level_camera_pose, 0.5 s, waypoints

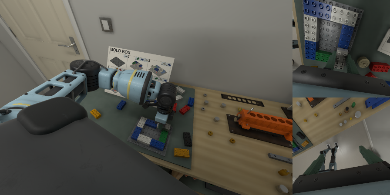R 445 233 -3, 0 100 0, 84 0 -54, 110. L 78 512 320, -1 100 0, 38 0 92, 30. Base. Head 33 45. Camera 565, 0 71 71, 100 0 0
R611558249500600500584500446110 L519628330499600500538500592030 B500500500 E500500

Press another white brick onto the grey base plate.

L519631330499600501538500593000
